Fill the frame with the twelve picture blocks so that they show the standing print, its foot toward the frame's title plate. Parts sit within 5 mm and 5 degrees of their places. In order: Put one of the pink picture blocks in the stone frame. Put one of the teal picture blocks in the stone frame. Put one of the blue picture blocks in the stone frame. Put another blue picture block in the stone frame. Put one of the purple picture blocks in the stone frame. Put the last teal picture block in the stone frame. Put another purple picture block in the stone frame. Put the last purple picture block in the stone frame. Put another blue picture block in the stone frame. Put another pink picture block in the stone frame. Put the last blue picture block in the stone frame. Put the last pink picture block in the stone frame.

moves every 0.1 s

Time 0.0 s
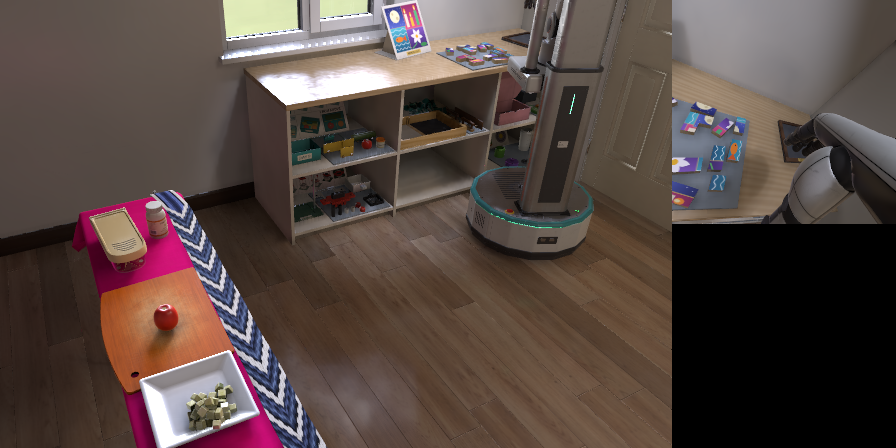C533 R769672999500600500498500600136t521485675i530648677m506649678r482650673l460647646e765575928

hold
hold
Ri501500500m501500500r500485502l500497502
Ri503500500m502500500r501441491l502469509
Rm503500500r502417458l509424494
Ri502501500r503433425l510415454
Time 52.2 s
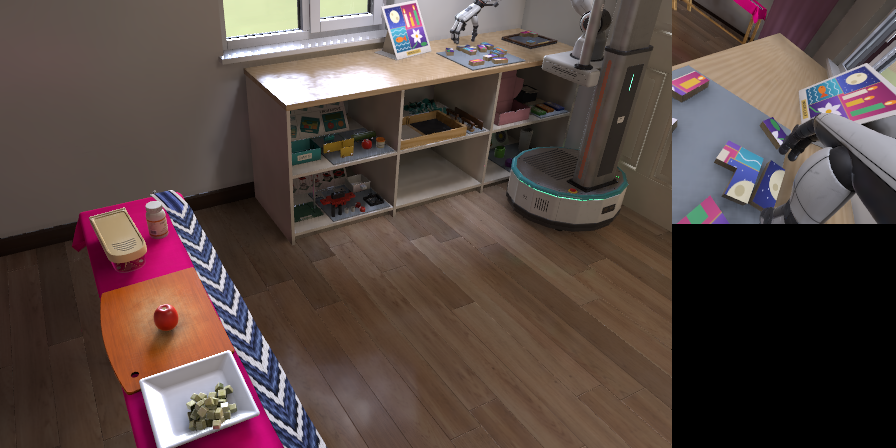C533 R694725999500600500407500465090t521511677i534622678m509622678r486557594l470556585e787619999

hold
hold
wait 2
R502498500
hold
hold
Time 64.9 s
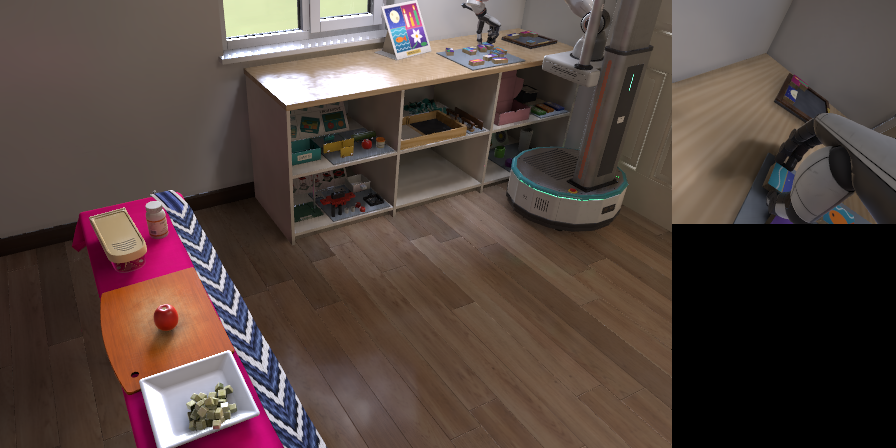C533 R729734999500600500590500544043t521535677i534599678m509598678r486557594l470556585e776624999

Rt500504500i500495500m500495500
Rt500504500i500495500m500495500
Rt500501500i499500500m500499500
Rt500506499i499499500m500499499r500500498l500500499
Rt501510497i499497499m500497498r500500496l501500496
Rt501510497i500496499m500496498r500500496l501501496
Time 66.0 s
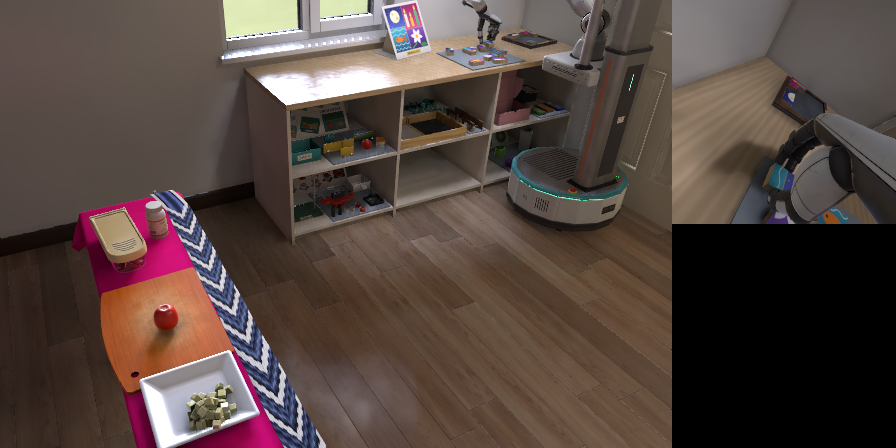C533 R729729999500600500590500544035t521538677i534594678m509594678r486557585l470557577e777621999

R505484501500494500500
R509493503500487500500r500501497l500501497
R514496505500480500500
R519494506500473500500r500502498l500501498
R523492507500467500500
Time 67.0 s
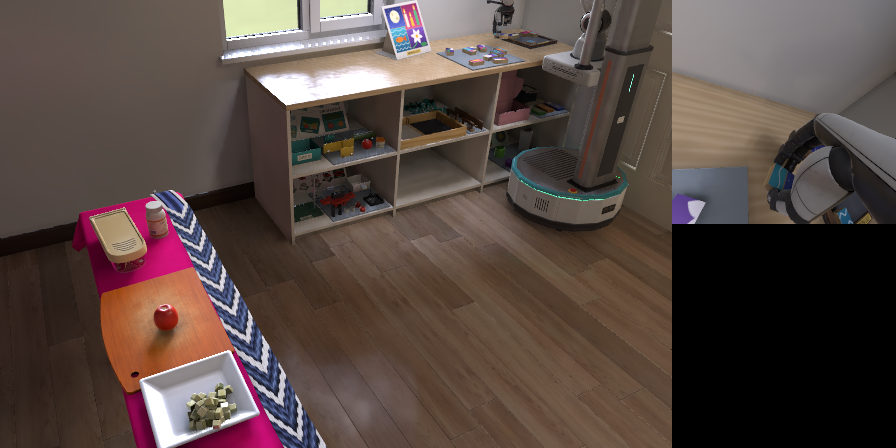C533 R748721999501600499507501600035t521538676i534594678m509595678r485561580l469559572e806596999

R520496506500471501500
R516496505500479502500
R512497505501485502500
R510498504501487501500
R509498503500489500500
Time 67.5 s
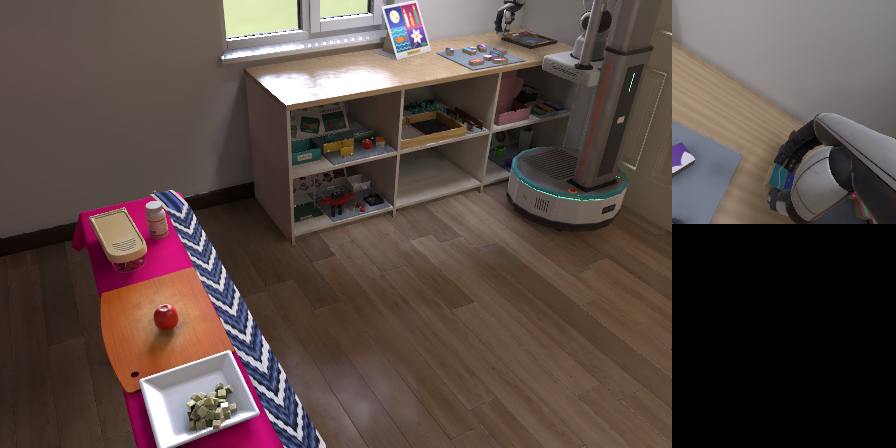C533 R755721999500600500470500595035t521538676i534594678m509595678r485561580l469559572e815594999

R508498503500490500500
R507498503500491501500
R507498502500492501500
R507498502500493500500
R507499502500492500500
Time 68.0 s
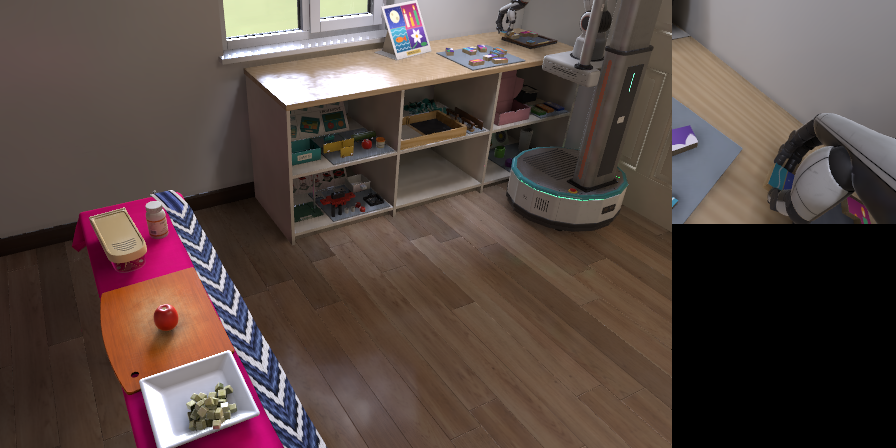C533 R759720999500600500451501587035t521538676i534594678m509595678r485561580l469559572e818593999

R507500502500491500500
R507499501500491500500
R508499502500489500500
R509499503500487500500
R510500503500486501500
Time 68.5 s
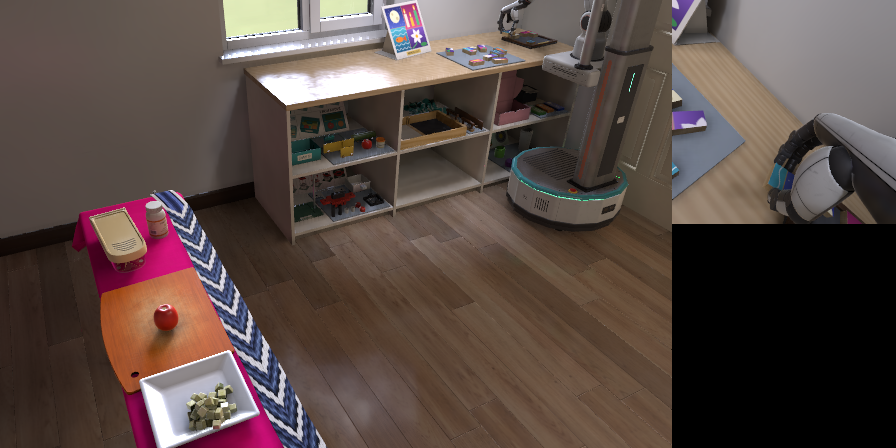C533 R762720999501600500437501577035t521538676i534594678m509595678r485561580l469559572e820594999

R511500503499483501500
R515500505500478500500
R519501507500473500500
R521502507499469501500
R524503508499464501500
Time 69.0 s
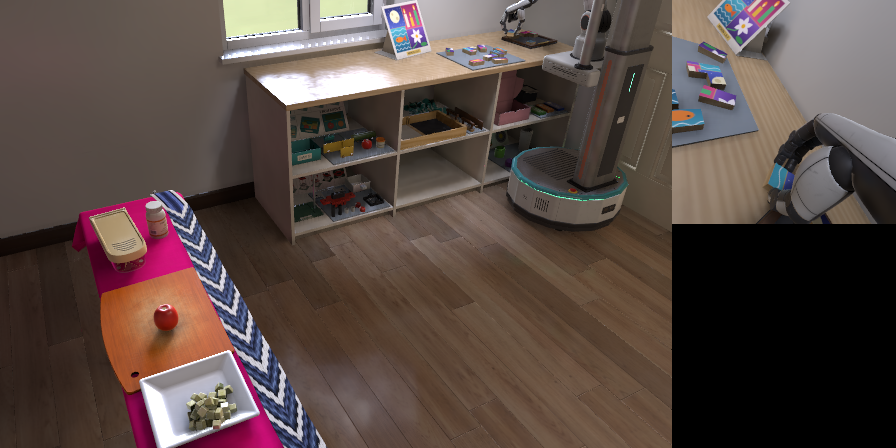C533 R771721999500600501408500539035t521538676i534594678m509595678r485561580l469559572e823598999

R527504509499461500500
R528505510498460499500
R526505509498462499500
R524506508498465499500
R520505506498472499500
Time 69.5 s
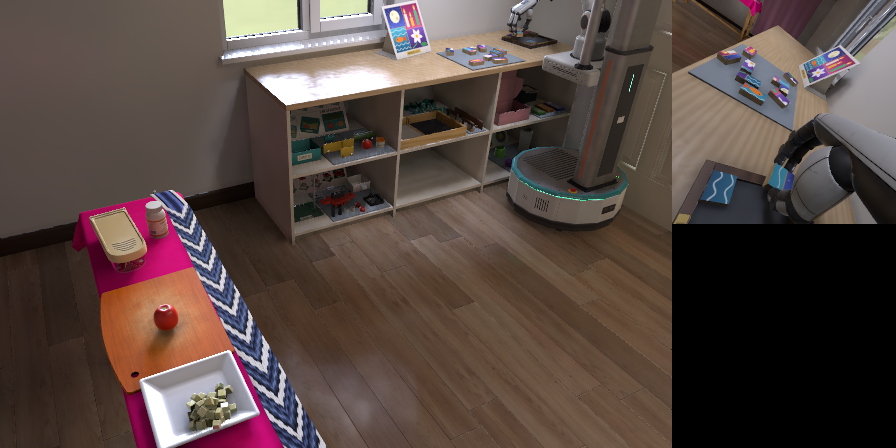C533 R784723999499600501406500467035t521538676i534594678m509595678r485561580l469559572e826613999

R516504504498479499500
R511502502499486498500
R505501500499493498500
R501500499
hold
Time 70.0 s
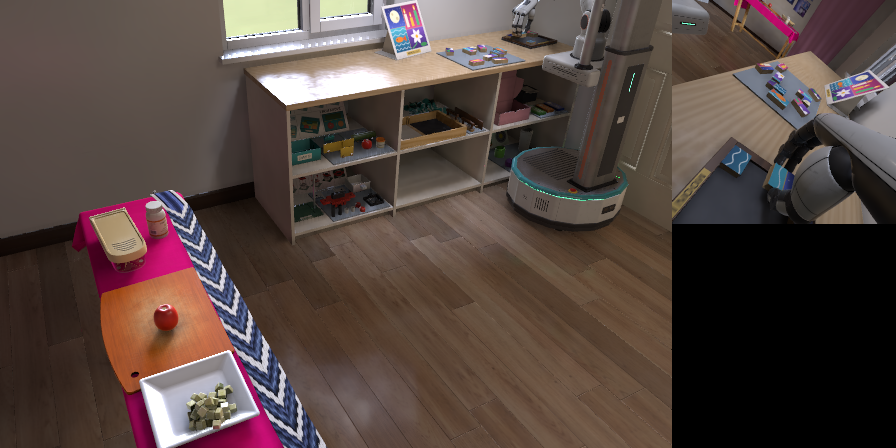C533 R789724999499600500415499447035t521538676i534594678m509595678r485561580l469559572e826620999

hold
Rt502510498i499495498m500494498
hold
R500500498
hold
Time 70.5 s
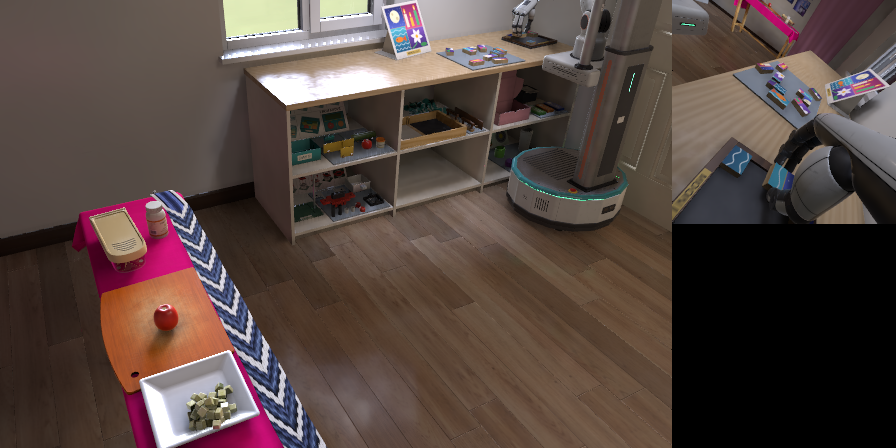C533 R789725999500600500415500447035t522538677i533594678m509594678r485561580l469559572e826620999

hold
hold
R500500499500499500500
R501502500
R501506500
R500509499
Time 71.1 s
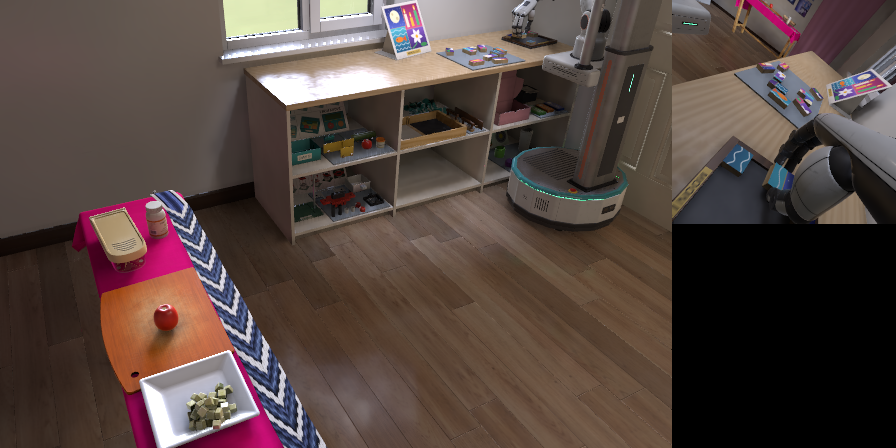C533 R789726999500600500416500446035t522538677i533594678m509594678r485561580l469559572e825621999

R500511498
R500511499t500510498
R499508500
R497503500
hold
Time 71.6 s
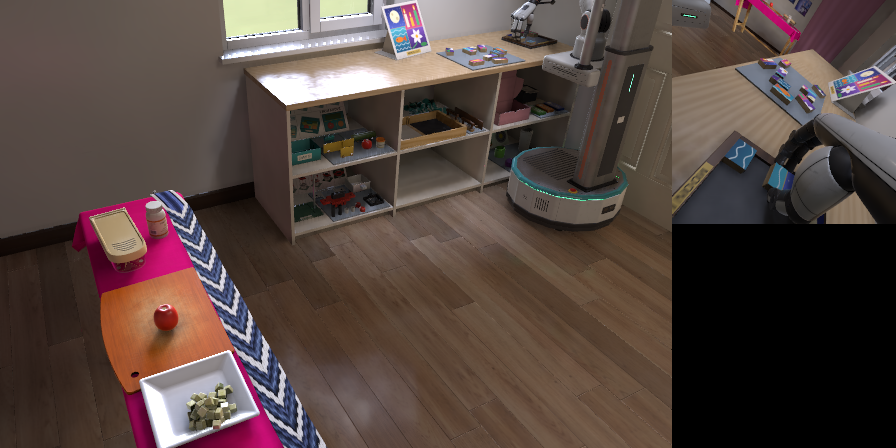C533 R788731999500600499416500446035t522538677i533594678m509594678r485561580l469559572e825623999

hold
R500499499500500500500t500508498i500497499m500496498
Rt500503500i500499500m500499500
Rt500499500i500501500m500501500
Rt500499500i500501500m500501500
Rt500499500i500502500m500502500
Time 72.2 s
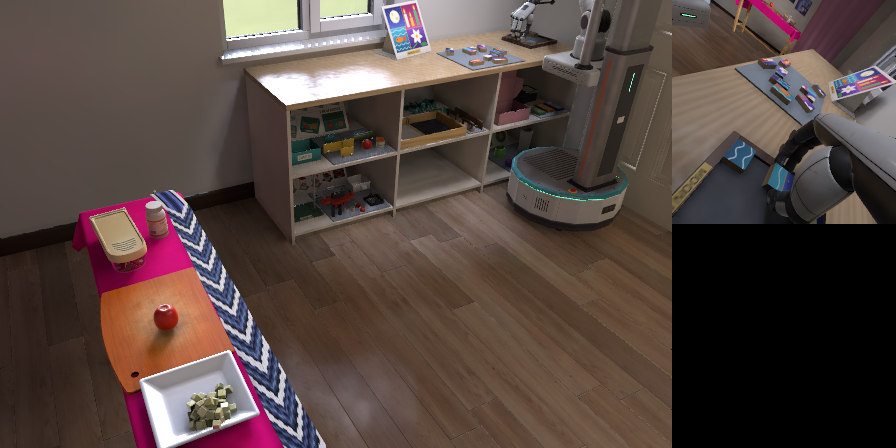C533 R788731999500600499416500446038t522536677i533595678m509595678r485561580l469559572e825623999

Rt500498500i500503500m500503500
R501498499t500495500i500506500m500507500r500499502l500499502
R501496499r500500505l500500504
R500489499r500499506l500499505
R498484499r501495506l502496506
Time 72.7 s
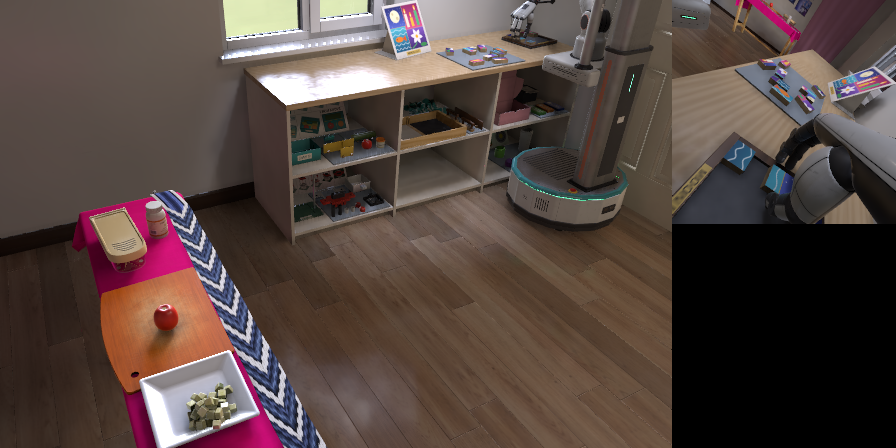C533 R788729999500600499416500446049t521531677i534601678m509602678r485560584l468559576e825622999

R489486495500501500500r500496506l502496505
R479493489500503500500r500499507l501499505
R466495483500505500500l500501504
R456493480501507500500l500500502
R449493476501508500500l501500501
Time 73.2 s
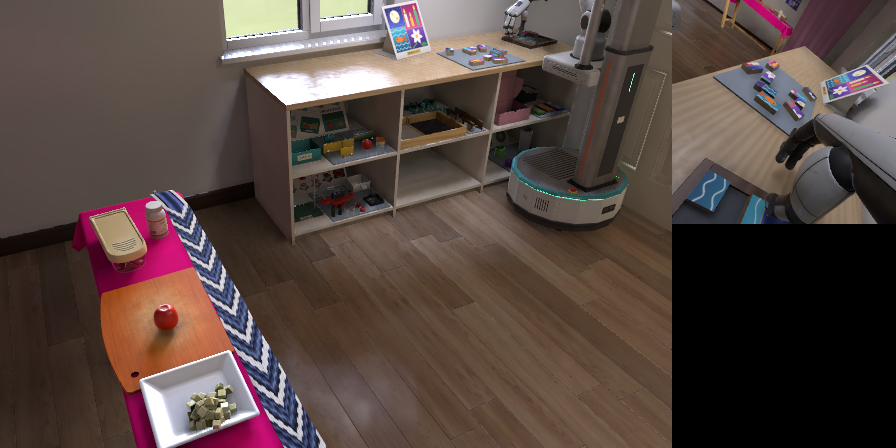C533 R774725999501600499412500452050t521531677i534602678m509602678r486557593l469556584e820616999

R446492474500509501500
R445493474500509501500
R445494474501508501500l500500501
R445495474501508502500
R444495474501509502500
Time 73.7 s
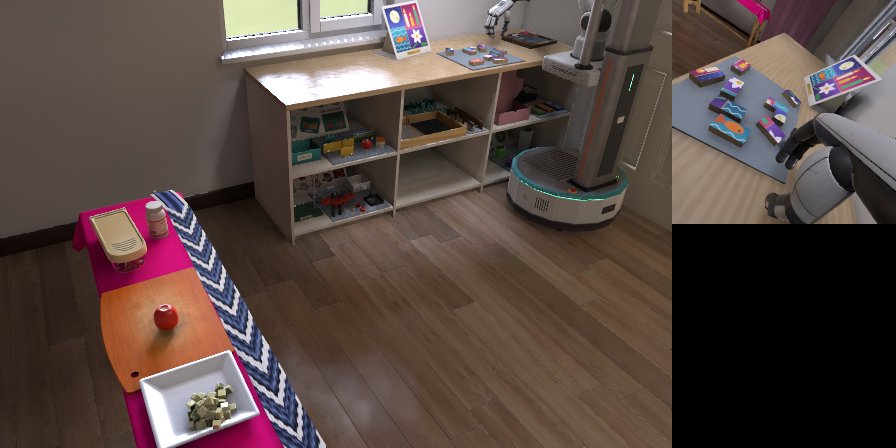C533 R743722999501600499406501467050t521531677i534602678m509602678r486557594l470556585e809609999

R444496474501509502500
R445498474501509502500
R444499474501509502500
R445500474501508501500
R444501473501508502500
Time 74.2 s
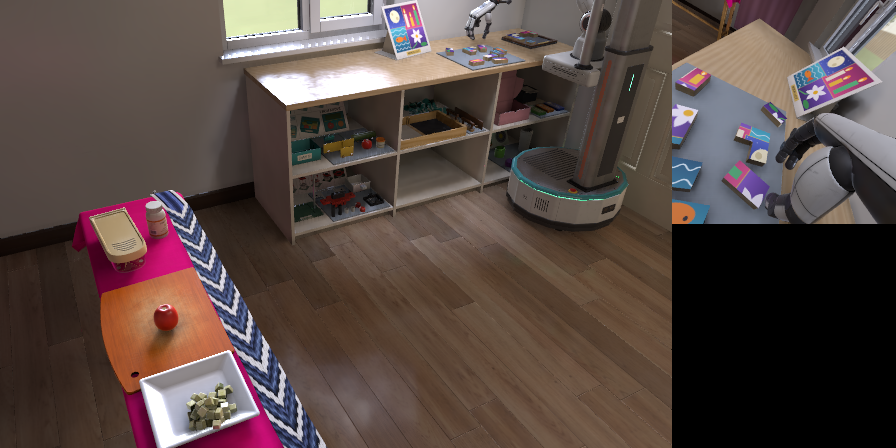C533 R715722999501600499402501482050t521531677i534602678m509602678r486557594l470556585e798608999

R444502474501509502500
R445503474501509502500
R445503475501508502500
R449503477501508502500
R457503480501507502500
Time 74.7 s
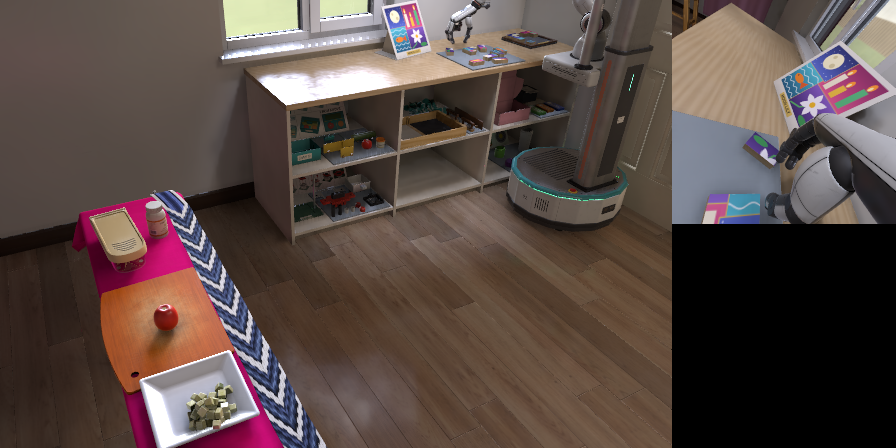C533 R681724999502600499400502500050t521531677i534602678m509602678r486557594l470556585e785613999

R467502484501505502500
R476501489501504502500
R488500494
hold
hold
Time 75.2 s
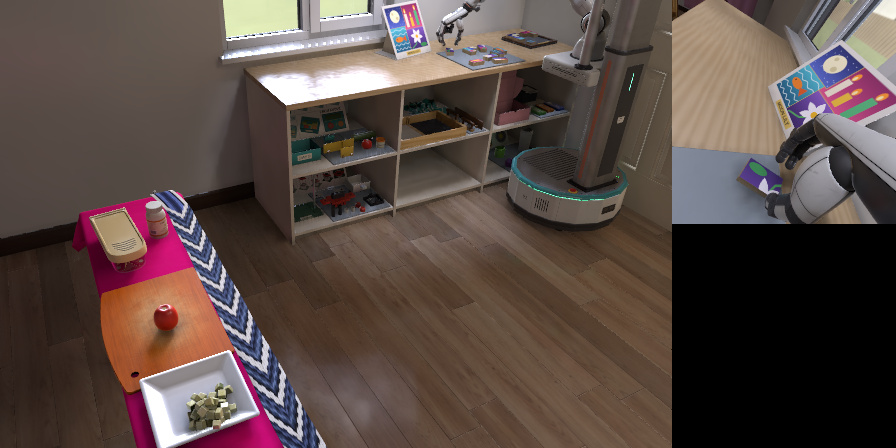C533 R670725999501600499400501506050t521531677i534602678m509602678r486557594l470556585e779616999

hold
R501499500
hold
R501498501
R502498501
hold
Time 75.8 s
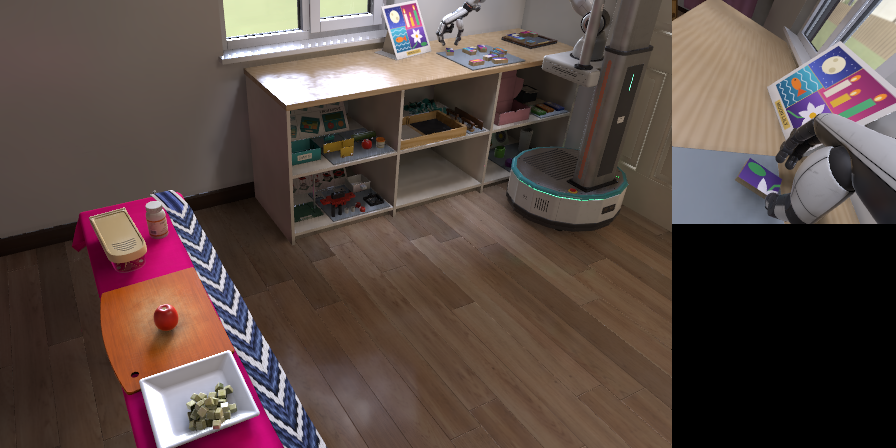C533 R670725999500600500400500506050t521531677i534602678m509602678r486557594l470556585e780616999

hold
R501499500
hold
R501502500
R501508500
R501513499
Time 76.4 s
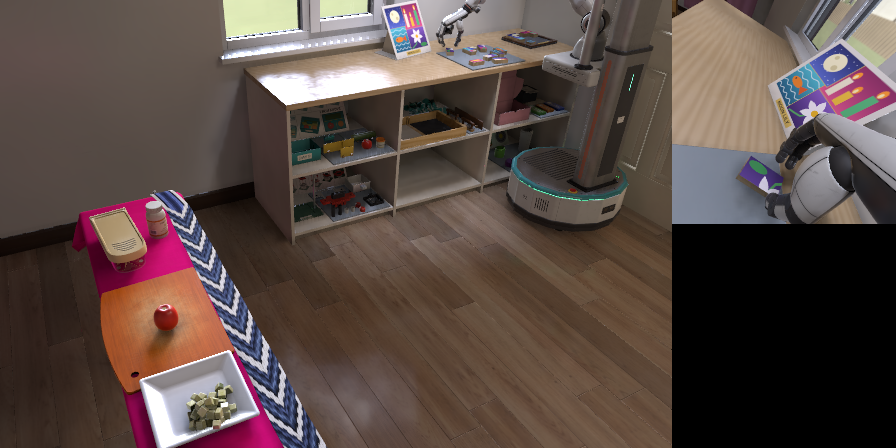C533 R670728999500600500400500506050t521531677i534602678m509602678r486557594l470556585e779617999

R502516499
R502513499
R501509500
R501504500
hold
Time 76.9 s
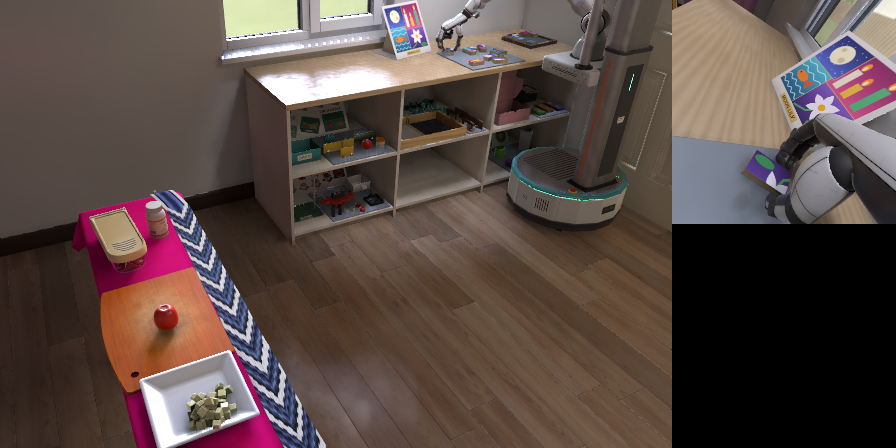C533 R670734999500600500400500506050t521531677i534602678m509602678r486557594l470556585e777620999

hold
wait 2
Rt500504500i500499501m500497500
Rt500506500i500496501m500494500
Rt500506500i500495500
Rt500505500i500493500m500494500
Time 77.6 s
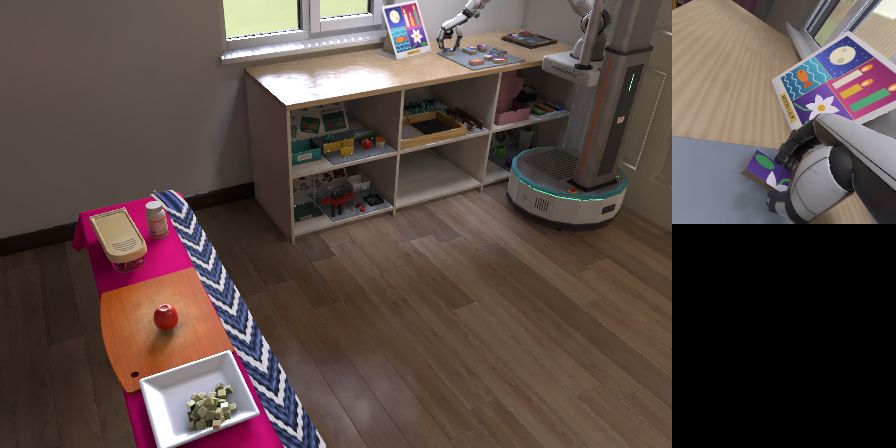C533 R670734999500600500400500506040t522536677i534598678m509597678r486557594l470556585e777620999

Rt500505500i500494500m500494500
Rt500500499i500494500m500499500
Rt500504499i500498499m500498499l500500499
Rt500509498i500498499m499497498r500500497l500500497
Rt501513497i499497498m499495498r500500496l501501496
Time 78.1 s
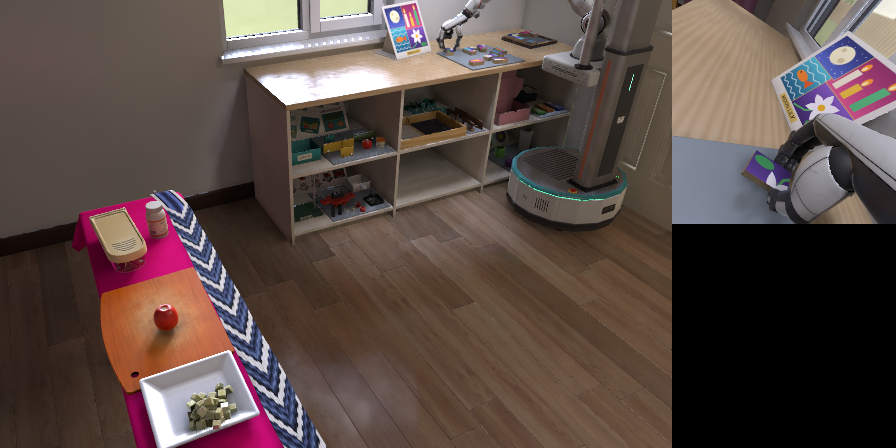C533 R670734999500600500400500506036t521538677i534594678m509595678r486557592l469556583e777620999

Ri499496499r500500496l501501496
R501498500t501511498i499495499r500500496l501501496
R501492500r500500496l501501497
R501485500r500501496l501501497
R501479500r500501496l500501497
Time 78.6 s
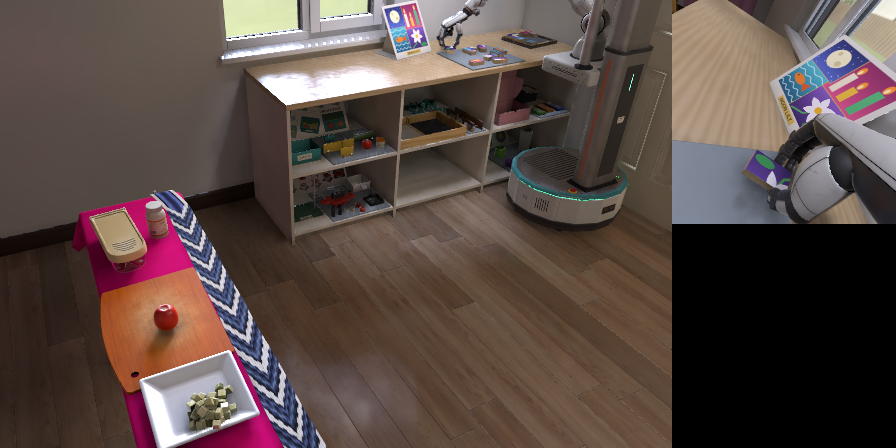C533 R670730999500600500400500506035t522538677i533595678m509595678r486558585l470558577e778618999

R503479500500501500500
R509485502500506500500r500501496l500501497
R518493505500512500500
R526496508500518500500r499501497l500501497
R531496509500523500500
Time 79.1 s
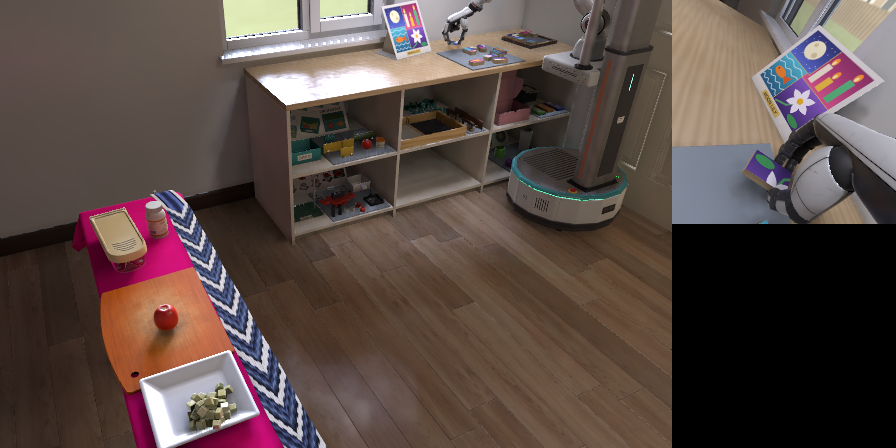C533 R679724999499600499404500528035t522538677i533595678m509595678r486559580l469559573e784611999

R530496509501522500500t500510498r499502499
R526496508501519499500
R523497507500517499500
R522497506500516499500
R520497505501514498500
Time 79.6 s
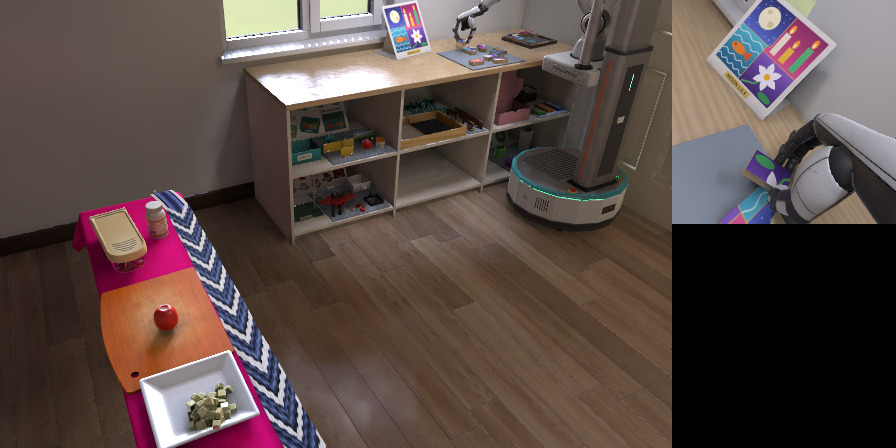C533 R691723999498600499418499558035t521538677i533594678m509595678r485560580l469559572e792603999

R520497505501514498500
R521497506501515499500
R522497507500516499500
R524497507500518499500
R529497509501521498500
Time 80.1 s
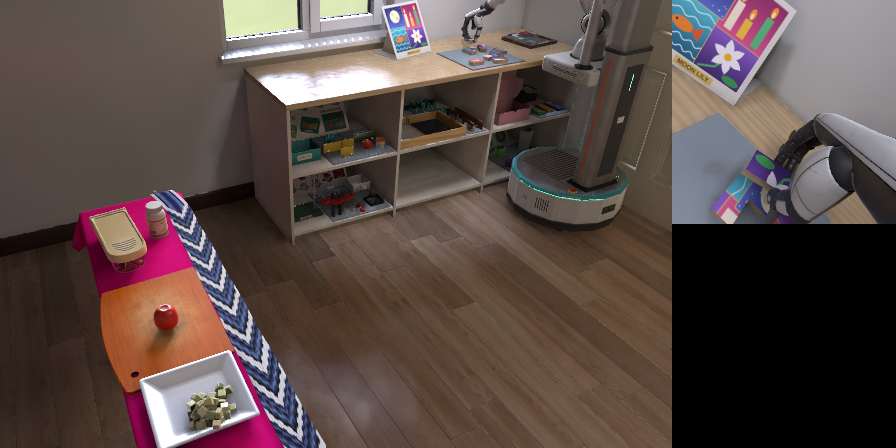C533 R704722999499600499443500582035t521538677i533594678m509595678r485560580l469559572e796599999

R531497510501523498500
R537497513501528499500
R545496515501534499500
R550496517500537498500
R551497518500539498500
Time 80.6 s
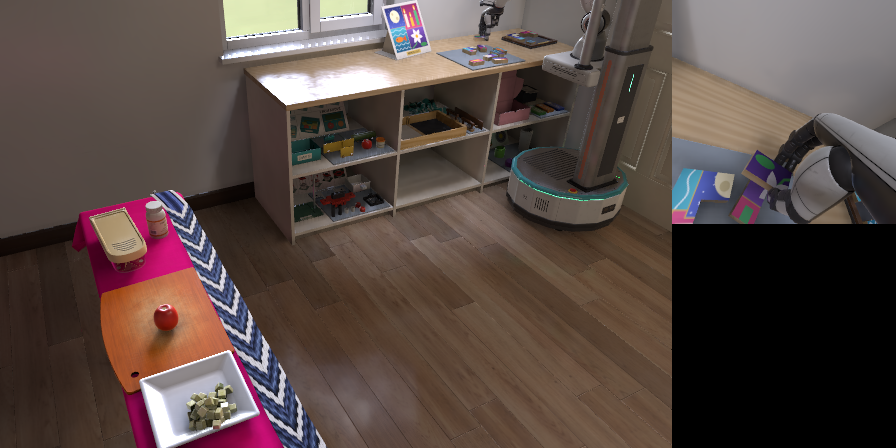C533 R727721999498600499500501600035t521538677i533594678m509595678r485560580l469559572e800597999

R552498517500540498500
R552498517500539498500
R551498517500538497500
R551499517500539497500
R551501517500538498500
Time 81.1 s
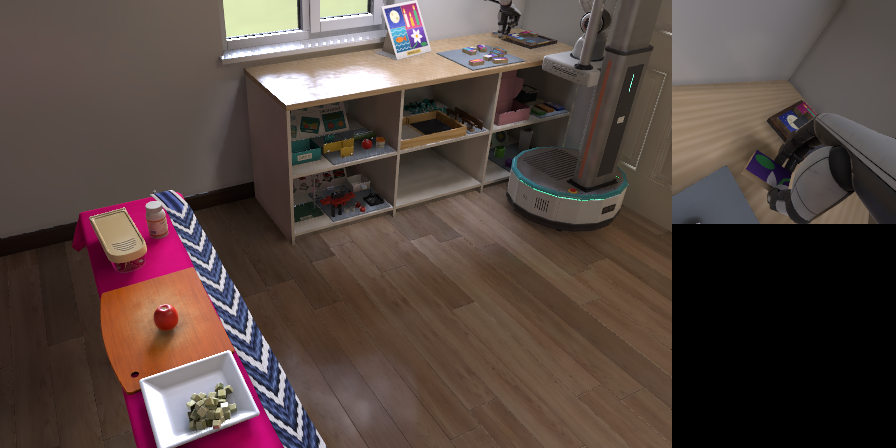C533 R755720999498600500568501573035t521538677i533594678m509595678r485560580l469559572e800598999

R551501517500538498500
R552501517499539498500
R551502517499539498500
R552503517500539499500
R552503517500539499500
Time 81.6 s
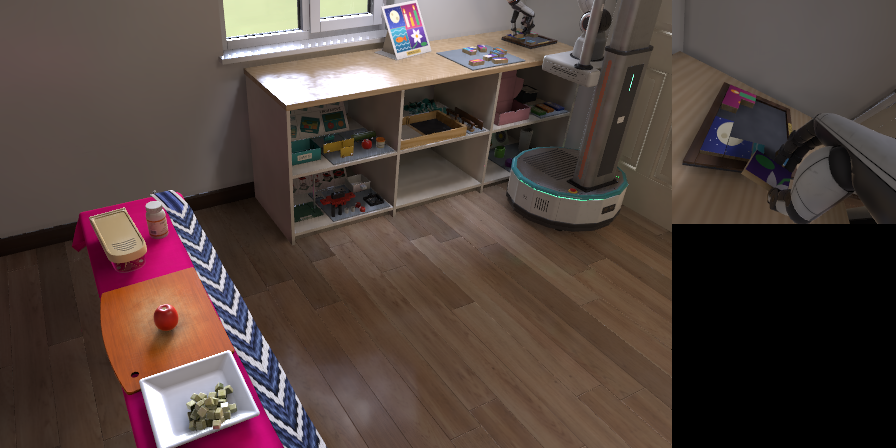C533 R783721999498600501600501507035t521538677i533594678m509595678r485560580l469559572e802604999

R552503516499539499500
R551504517499538499500
R551504517499538499500
R551504516500538499500
R547504515500535499500
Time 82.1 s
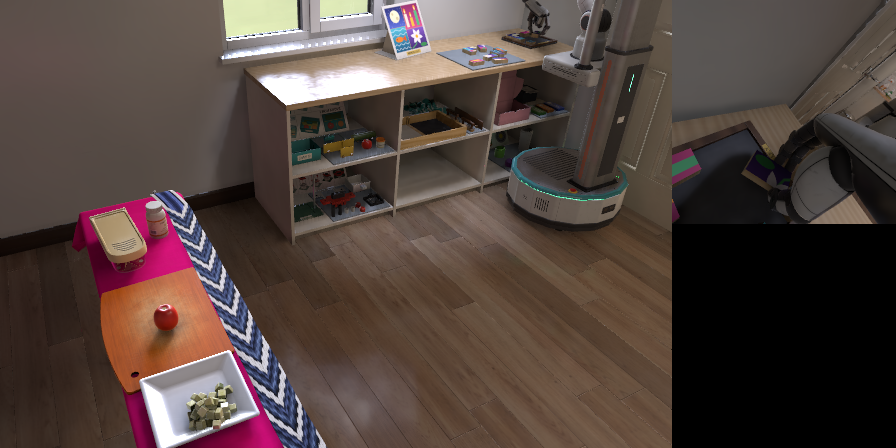C533 R811723999500600501579501439035t521538677i533594678m509595678r485560580l469559572e811615999

R539503512500530500500
R531502510500523500500
R525501508500518500500
R516501505500511500500
R507500501501504499500
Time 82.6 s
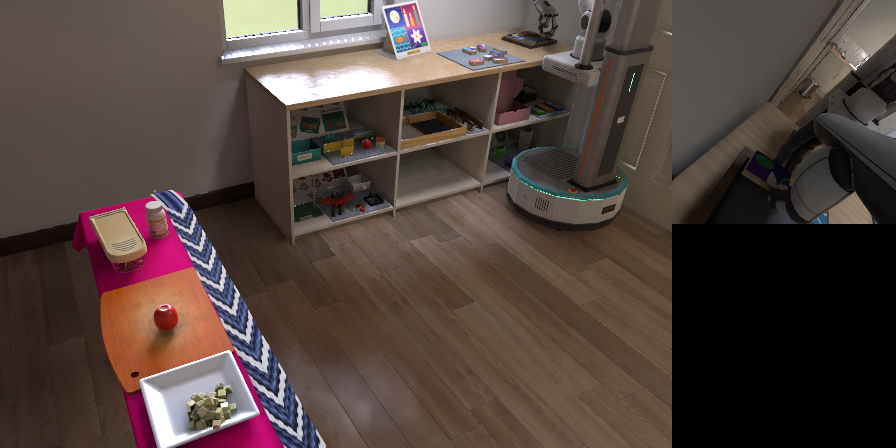C533 R824725999499600500552500415035t521538677i533594678m509595678r485560580l469559572e820623999

hold
R499499499
hold
R500500499
R500501499
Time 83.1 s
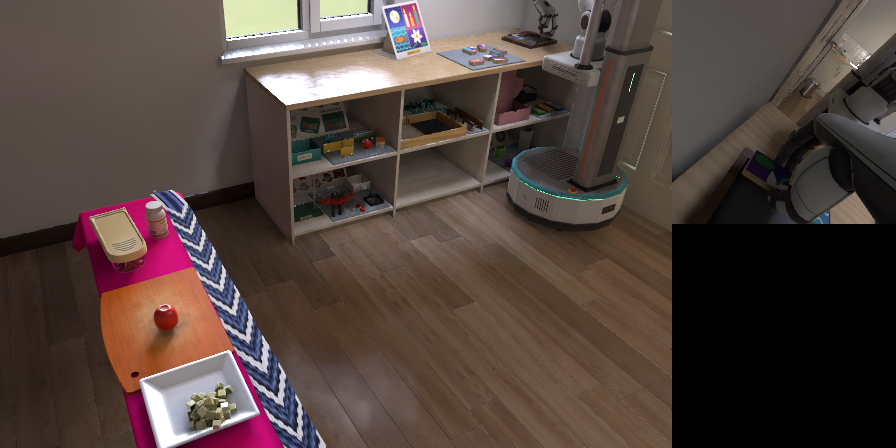C533 R824725999500600501553500415035t521538677i533594678m509595678r485560580l469559572e820623999

R500504499
R500508499
R500511499
R500512499
R501509499
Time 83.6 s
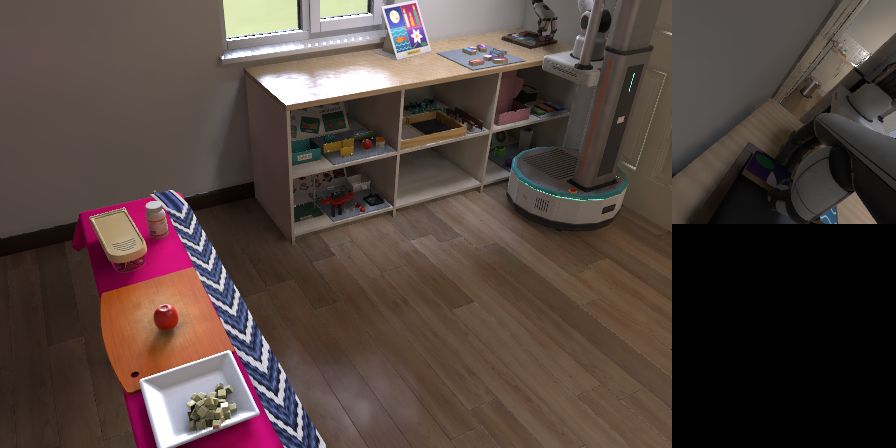C533 R824730999500600501553500415035t521538677i533594678m509595678r485560580l469559572e820625999

R503504499
R503500499
hold
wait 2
Ri499494499m501495499r500501499
R500499498
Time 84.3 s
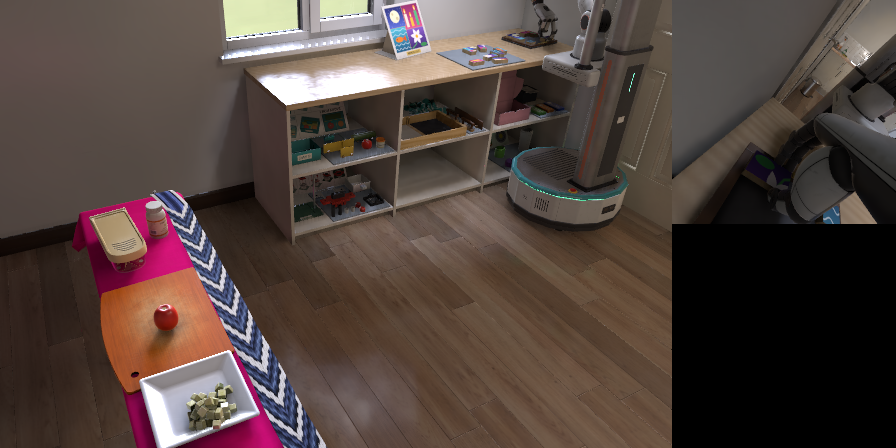C533 R825731999500600501553500415035t521538677i533594678m509595678r486561580l469559572e820625999

hold
hold
R500500499
hold
Rt501508499i500496499m499496499
Rt500503500i500499500m500499500
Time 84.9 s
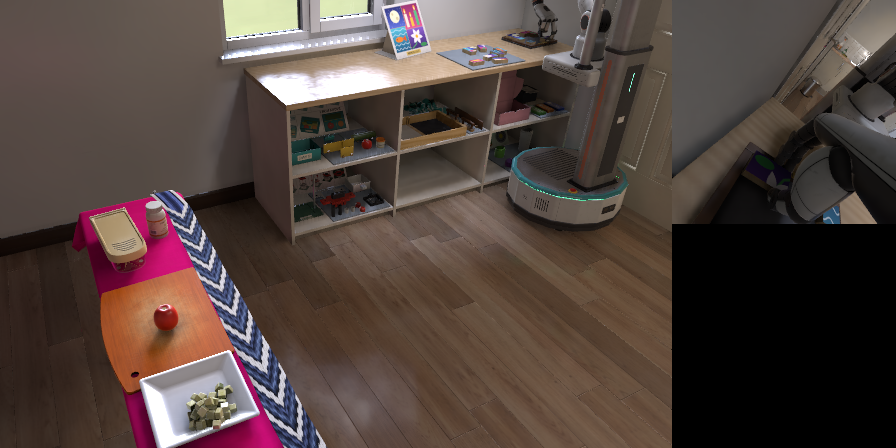C533 R825731999500600501553500415035t521538677i533594678m509594678r486561579l469559572e820625999

Rt500499500i500501500m500501500
Ri500501500
Rt500498500i500502500m500502500
Rt500498500i500503500m500503500
Rt500495500i500506500m500506500r500499502l500499502
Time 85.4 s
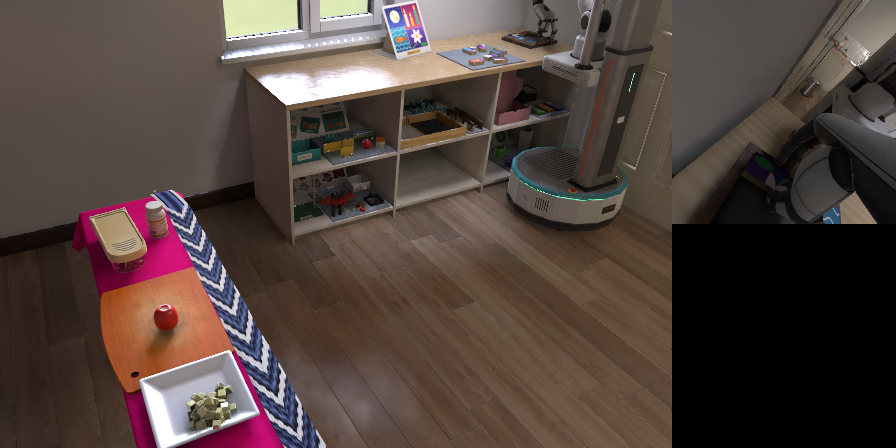C533 R825731999500600501553500415039t521536677i533596679m510596679r486561579l469559572e820625999

R500498499t500490499i500510499m500510499
R500496499t500486499i500514499m500513499r500497508l500499506
R500490499t500484500i500516500m500515500r500498506l502496506
R499484498t500485500i500515500m499515500l501498508
R491486493500501500500r500500503
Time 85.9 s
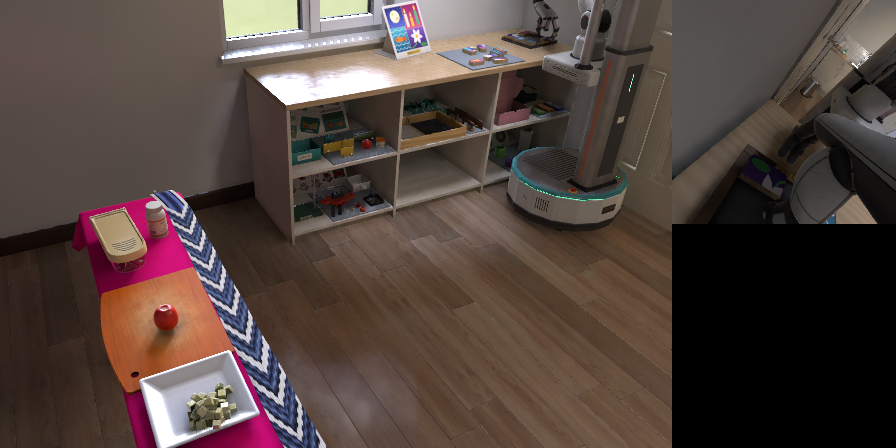C533 R824727999500600501553501415081t521515677i534618678m509617678r486558587l470555580e820623999

R481492486r500500503l500501504
R470494480500501500500r500500503l501500502
R461492474500501500500r500500503
R456492470499502500500r500500503l501499501
R453492468499502500500
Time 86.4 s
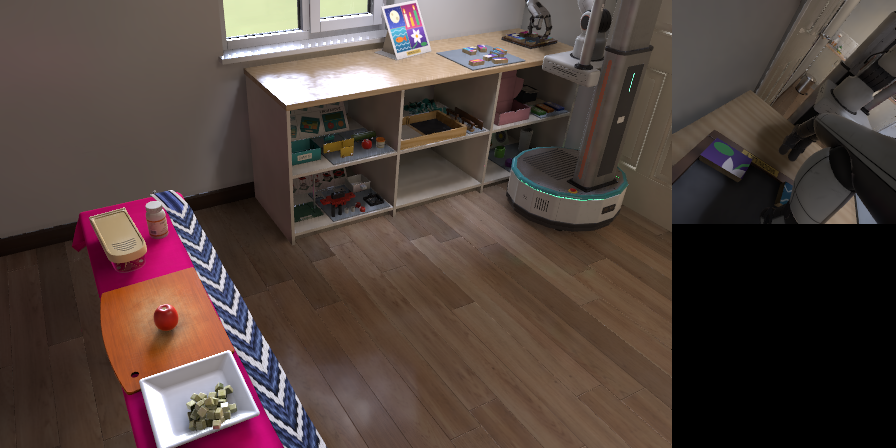C533 R807724999501600501551500414090t521511676i534622678m509622678r486558592l470556584e813617999

R452493467r500499502
R452495466499502501500
R452497466
R453498468499502501500
R452500468
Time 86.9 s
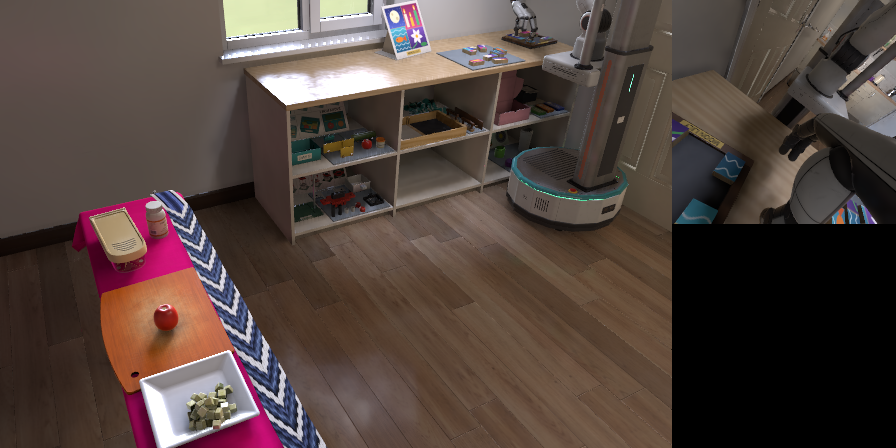C533 R782722999501600501548500412090t521511676i534622678m509622678r486557594l470555585e803613999

R451502467499502501500
R452503467
R453504468500502502500
R458505472500502502500
R463504475
